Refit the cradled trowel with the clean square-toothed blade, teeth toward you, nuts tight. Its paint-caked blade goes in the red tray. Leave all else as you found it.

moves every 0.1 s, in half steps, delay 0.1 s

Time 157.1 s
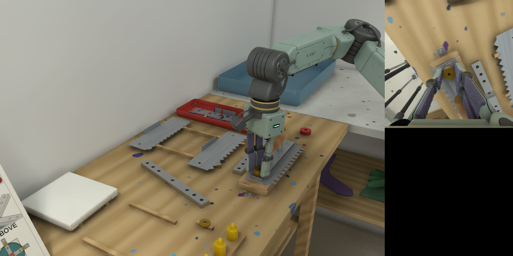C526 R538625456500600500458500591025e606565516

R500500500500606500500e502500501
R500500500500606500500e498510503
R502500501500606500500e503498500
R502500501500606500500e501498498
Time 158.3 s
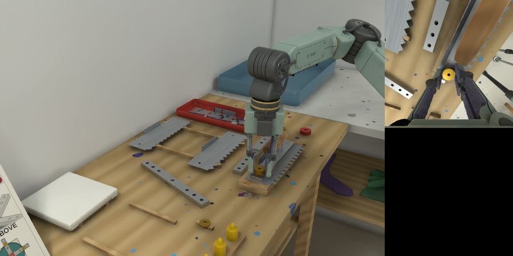C526 R537625457500600500599500487026e606565516

hold
hold
R503500500500524500500
R503500500500544500500
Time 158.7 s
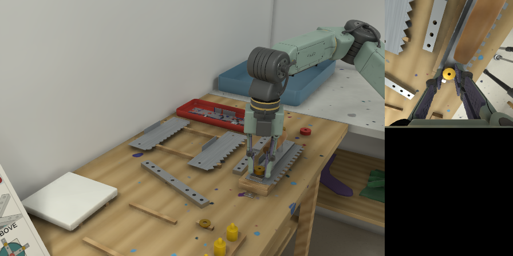C526 R537625456500600500599500483025e606566516

R503500500498534499500
hold
hold
R503500500500502500510
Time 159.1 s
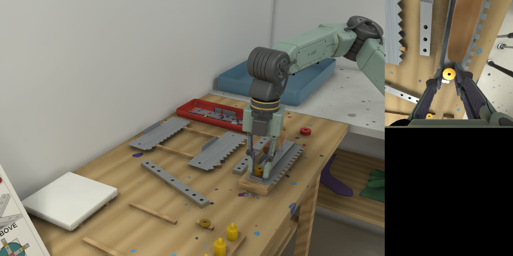C526 R537625456499600500594500465025e607563515

R503500500500502500508
hold
hold
R498496499
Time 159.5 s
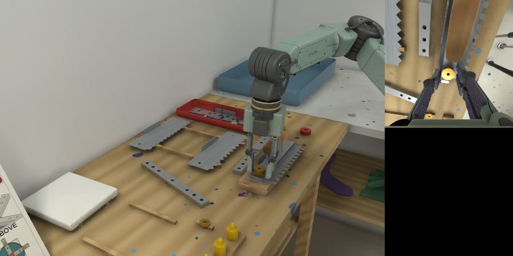C526 R538625456499600500593500464033e607563515

R500476500
R500454500
R500436500
R500428503e503476490
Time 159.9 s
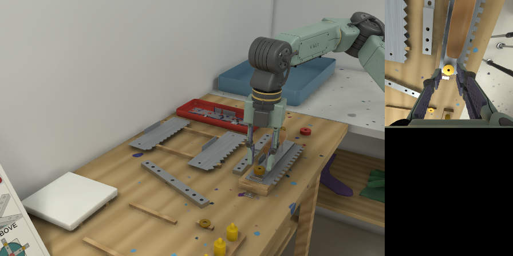C526 R538618456499600500593501464033e608561514

R504438511501490498500
R509460524501476498500
R517480548500456500500
R526492569500438500500
